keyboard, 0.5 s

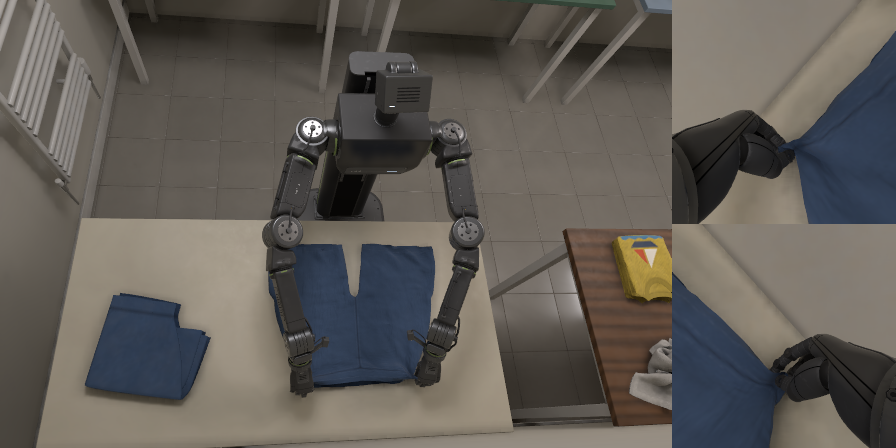R 84 1417 114, 0 100 0, 19 0 -98, 0, tips 13 42 101, 25 46 105, 3 48 105, -11 41 102, -24 43 92. L 427 1416 141, 0 100 0, 12 0 99, 0, tips 16 -42 101, 14 -53 106, 4 -42 103, -10 -42 102, -23 -44 92. Base. Camera 1445, 11 91 41, 99 -12 0

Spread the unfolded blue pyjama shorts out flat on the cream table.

R> a1 f2 L> d1 f1
